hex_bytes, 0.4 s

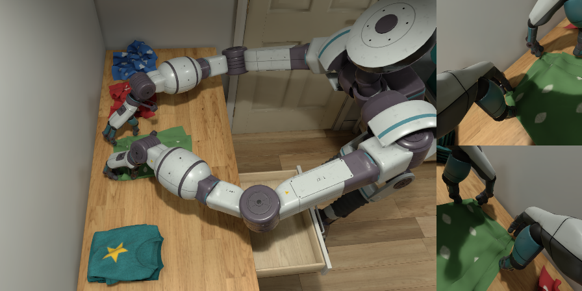R -336 1178 945, -2 100 -1, -84 -2 -54, 75, tips 21 10 153, 30 106 154, 6 105 154. L -306 1188 760, 0 100 1, 99 0 -11, 45, tips 21 -26 153, 30 -91 154, 6 -91 155. Base. Camera 2019, 4 79 61, 100 -5 0

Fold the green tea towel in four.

8008008008008008005EF8008008008008008008008008007FE7B88018008008009FB800800800800800800800800800800800800
